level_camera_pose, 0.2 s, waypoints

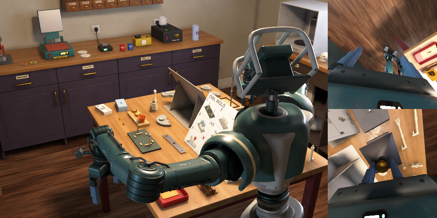R 446 851 1808, 1 100 0, 97 -1 23, 39. L -197 787 993, 0 100 0, 44 0 90, 110. Base. Camera 1053, 0 44 90, 100 1 0
R611713702501600500597499523039 L451697498500600500544500590110 B500500500

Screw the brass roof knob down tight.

R611713702501600500598499521039
